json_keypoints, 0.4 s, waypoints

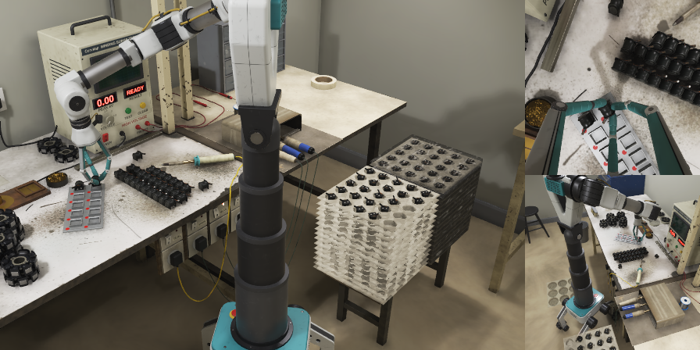R 545 -173 804, -7 -15 -99, -75 66 -5, 14, tips 0 -20 198, 3 2 198, -15 10 199. Base. Camera -202 1388 1785, 12 -85 -51, -99 -14 0
{"arm": {"points": [552.8, -156.0, 922.8, 557.4, -184.8, 805.1, 531.7, -162.2, 803.6], "thumb": [0.0, -19.7, 198.4], "index": [2.7, 1.8, 198.2], "middle": [-14.8, 9.7, 199.0]}, "base": [0.0, 0.0, 0.000]}

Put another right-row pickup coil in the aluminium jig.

{"arm": {"points": [549.5, -161.4, 916.0, 552.3, -177.7, 796.7, 537.3, -164.5, 796.2], "thumb": [0.0, -10.4, 195.6], "index": [-5.9, -2.8, 194.5], "middle": [-1.9, -1.2, 194.0]}, "base": [-0.1, 0.1, 0.000]}
